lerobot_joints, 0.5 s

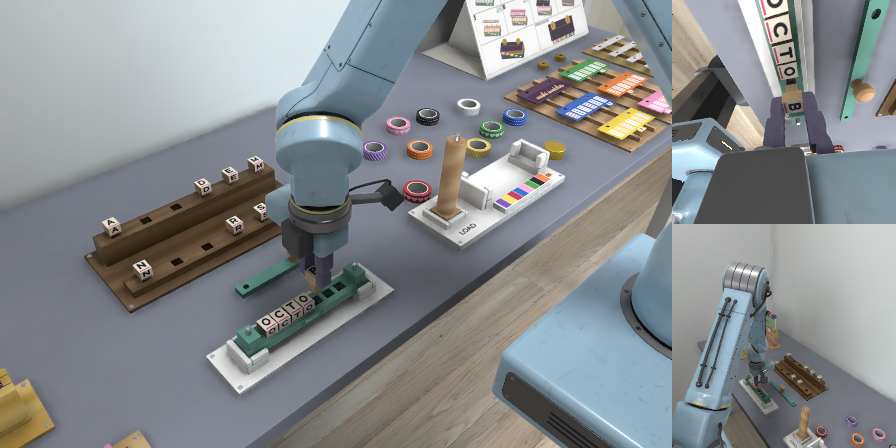R joints -33 35 13 119 -25 33 -40, 384 301 81, 0 0 -100, 100 -1 0, 19. Torso joints 497. Camera -8 635 575, 57 -52 -63, -67 -74 1
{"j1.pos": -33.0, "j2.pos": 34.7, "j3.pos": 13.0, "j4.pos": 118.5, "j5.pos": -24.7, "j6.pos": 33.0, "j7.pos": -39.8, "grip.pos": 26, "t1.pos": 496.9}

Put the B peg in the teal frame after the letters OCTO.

{"j1.pos": -33.5, "j2.pos": 35.9, "j3.pos": 12.4, "j4.pos": 119.0, "j5.pos": -24.8, "j6.pos": 31.1, "j7.pos": -38.7, "grip.pos": 0, "t1.pos": 497.0}
